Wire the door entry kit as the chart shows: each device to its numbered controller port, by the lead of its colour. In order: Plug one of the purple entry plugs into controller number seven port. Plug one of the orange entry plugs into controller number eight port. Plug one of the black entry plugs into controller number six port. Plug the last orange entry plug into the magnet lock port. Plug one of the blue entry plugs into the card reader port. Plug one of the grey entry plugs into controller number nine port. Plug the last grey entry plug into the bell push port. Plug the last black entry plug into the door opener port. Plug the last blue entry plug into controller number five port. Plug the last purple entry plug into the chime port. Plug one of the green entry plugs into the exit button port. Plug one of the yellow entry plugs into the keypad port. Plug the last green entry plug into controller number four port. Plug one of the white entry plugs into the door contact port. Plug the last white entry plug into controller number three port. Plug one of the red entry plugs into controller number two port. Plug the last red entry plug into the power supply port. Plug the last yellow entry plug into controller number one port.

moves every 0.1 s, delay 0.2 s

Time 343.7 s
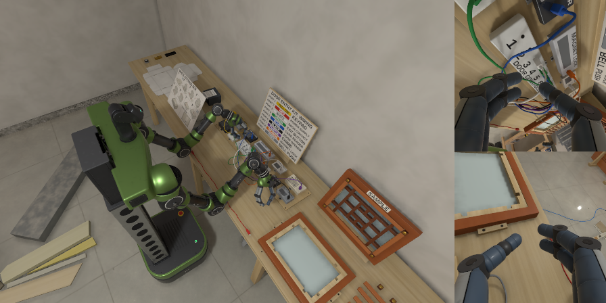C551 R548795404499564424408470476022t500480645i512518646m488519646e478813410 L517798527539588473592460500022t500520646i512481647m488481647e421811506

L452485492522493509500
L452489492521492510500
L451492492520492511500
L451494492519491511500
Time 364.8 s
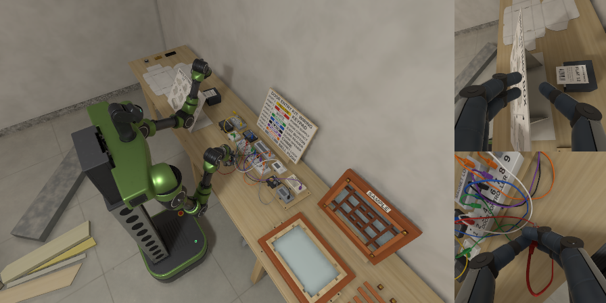C551 R502793474533591526474535410000t500493644i512498642m488514647e452823408 L444751620454571553588528539022t500520646i512480647m488481647e424778545

R474501540516487501500 L482499515
R478508537512489502500 L489499508
R483514532508491502500t500519490m500472485
R488517525505493502500
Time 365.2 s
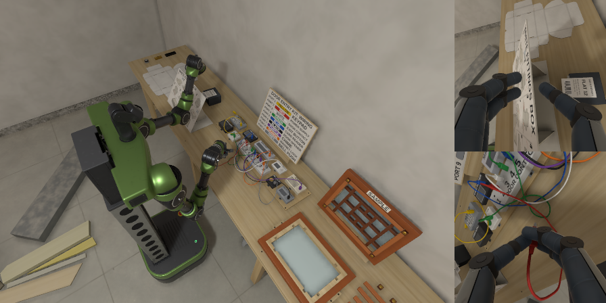C551 R493793490526584548488552416000t500493644i512498642m488514647e447824405 L436751627454571553588528539022t500520646i512480647m488481647e420777549

R493514517503495502500
R496509509t500513494i500495497m500476488 L500498498
Rt500507498i500499500m500480491
Rt500505499i500501501m500483492
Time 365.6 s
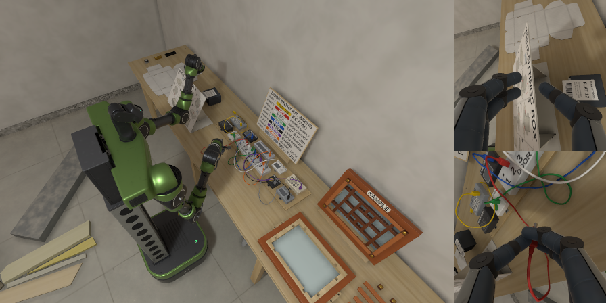C551 R489798499521582554493556418000t500493644i512498642m488514647e446825403 L435751628454571553588528539022t500520646i512480647m488481647e419777549

hold
Rt500507497m500484493
hold
hold
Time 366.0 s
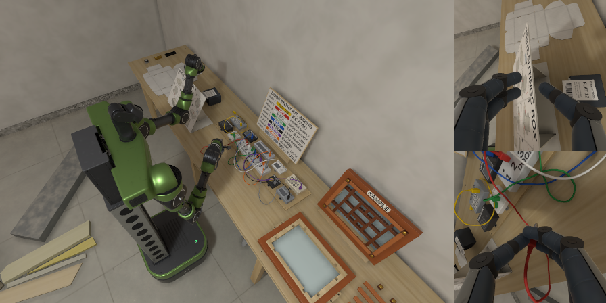C551 R488798499520581555493557418000t500491645i512499643m488513646e445825403 L435751628454571553588528539022t500520646i512480647m488481647e419777549

R500499498
R500499497 L500498497
hold
hold
L500498497
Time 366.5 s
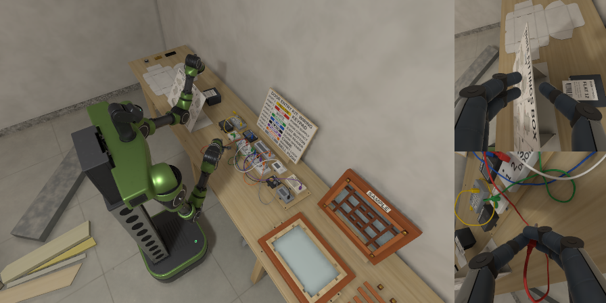C551 R489798499520581555493557418000t500491645i512499643m488513646e445825403 L435751628454571553588528539022t500520646i512480647m488481647e419777549

hold
L500499498
hold
R500496499e501496501 L500495498e501496500
R500488499e501488501 L500488498e501488500
R500479498e501480502 L500478498e501479500
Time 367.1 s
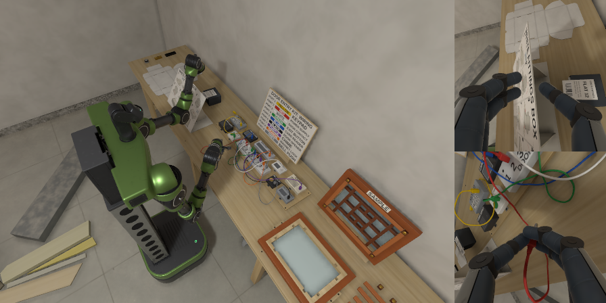C551 R489798499520581555493557418000t500491645i512499643m488513646e445825403 L436751627454571553588528539022t500520646i512480647m488481647e420777549

R499471498e503474504 L499470498e501472501
R499469498e503473505 L499468498e502470501
R500470499e502473504 L499470499e501471501
R500472499e502473503 L500472499e501472500
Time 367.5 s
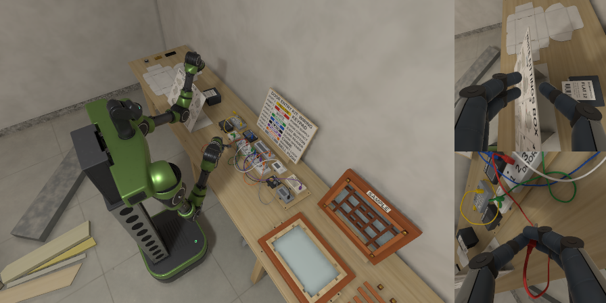C551 R489791499520581554493557418000t500491645i512499643m488513646e446818403 L436743627454571554588528539022t500520646i512480647m488481647e420769549

R500475499e500474500 L500475499e500475499
R500482499e498477497 L500481498e500481498
Re498486497
hold
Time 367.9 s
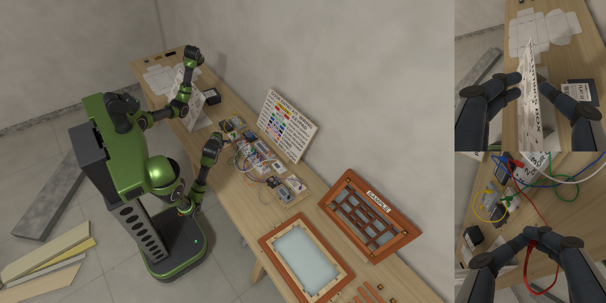C551 R489782499520581554493557418000t500491645i512499643m488513646e446809403 L436734628454571553588528539022t500520646i512480647m488481647e420760549

R499499498
hold
hold
hold
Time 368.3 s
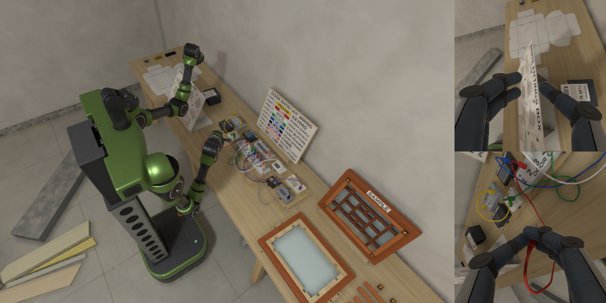C551 R489781499520581555493557418000t500491645i512499643m488513646e445808403 L436733627454571553588528539022t500520646i512480647m488481647e420759549

hold
B506498500
B517494500
B529490500
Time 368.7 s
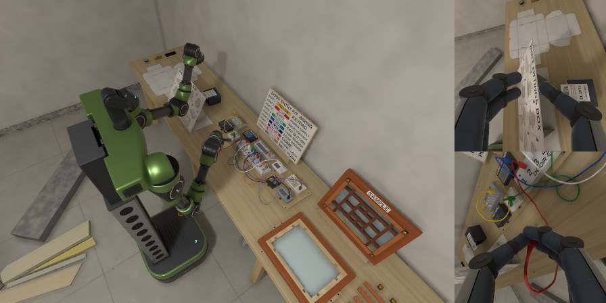C551 R489781499520581555493557418000t500491645i512499643m488513646e446808403 L436733627454571553588528539022t500520646i512480647m488481647e421759549

B539486500
B544484500
L502500499 B544485500
B540486500
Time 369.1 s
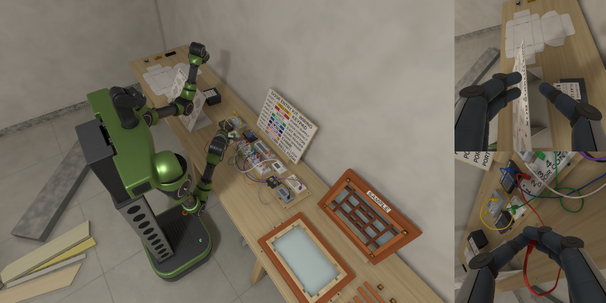C551 R503781502520581555493557418000t500491645i512499643m488513646e463808406 L450733631454571554588528539022t500520646i512480647m488481647e437759553

B532489500
B521493501
hold
hold
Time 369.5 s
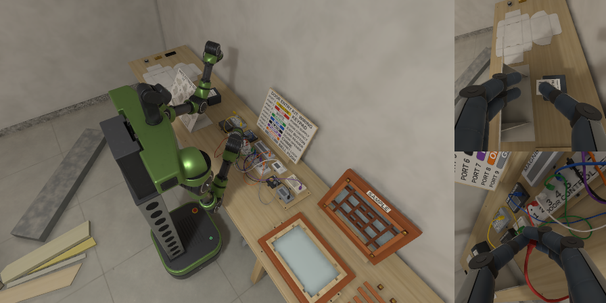C551 R520781506520581555493557418000t500491645i512499643m488513646e477808410 L468733635454571553588528539022t500520646i512480647m488481647e451759556

hold
hold
hold
hold
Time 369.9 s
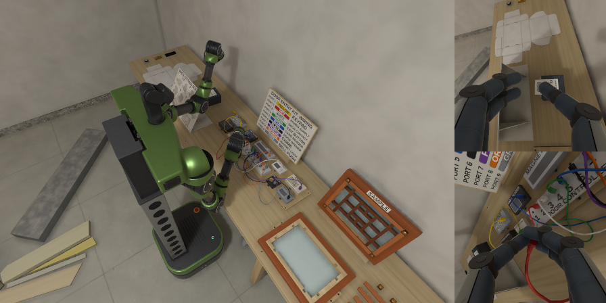C551 R519780506520581555494557418000t500491645i512499643m488513646e477808410 L466733635454571553588527539022t500520646i512480647m488481647e451759556

hold
hold
hold
hold
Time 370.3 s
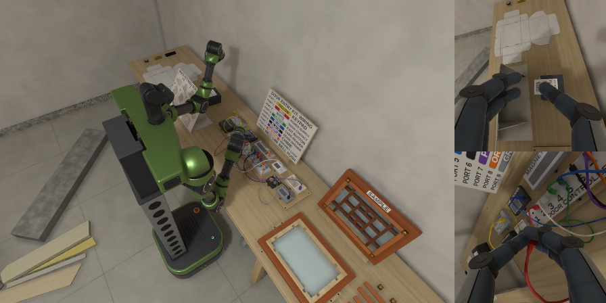C551 R521781507520581555493557418000t500491645i512499643m488513646e477808410 L468733635454571553588528539022t500520646i512480647m488481647e451759556

hold
hold
hold
hold
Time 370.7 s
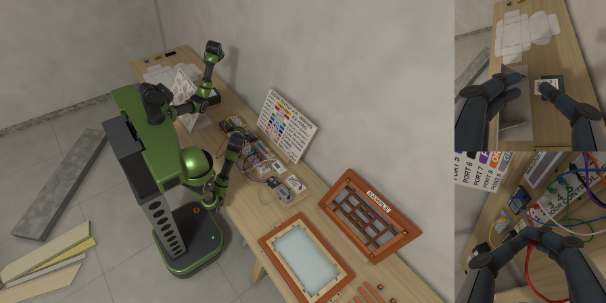C551 R520781506520581555493557418000t500491645i512499643m488513646e477808410 L467733635454571553588528539022t500520646i512480647m488481647e451759556

R493502506500498501500
R487505515500495503500
R479507525500492505500
R472509531500490507500
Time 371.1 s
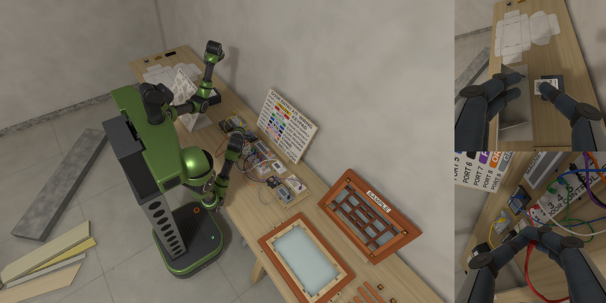C551 R519781508519582555494557418000t500491645i512499643m488513646e477808411 L467733635454571553588528539022t500520646i512480647m488481647e451759556

R465510538500487510500t500509497m500485494
R460511542501486512500
R457511545501485514500t500512495i500498499m500483493
R457512547501485516500t500514493i500496497m500481491
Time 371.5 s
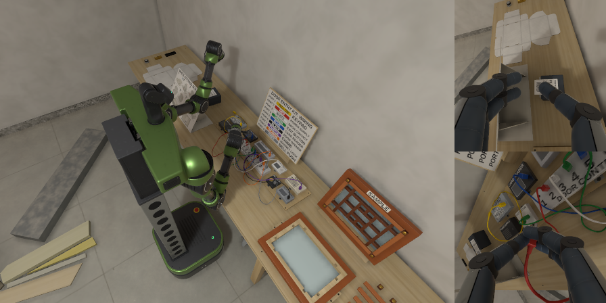C551 R510785519505583556499556417000t500491645i512499643m488513647e478806417 L467733635454571553588528539022t500520646i512480647m488481647e451759556

R459512550500486518500t500516492i500494497m500479490
R464514553498488520500t500518490i500492495m500477488
R475516556495491521500t500520489i500491495m500474487
R487518558493493521500t500521488i500491494m500473486
